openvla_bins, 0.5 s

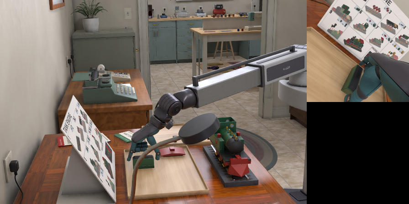R -40 213 1554, 3 96 26, -99 6 -9, 61, tips 15 -8 122, 15 101 119, 7 36 87, -9 32 78, -18 32 70. Base. Camera 659, -3 -96 -26

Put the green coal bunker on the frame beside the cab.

128 128 128 128 128 128 96 128 135 128 128 120 129 128 128 128 128 128 128 128 128 128 128 128 128
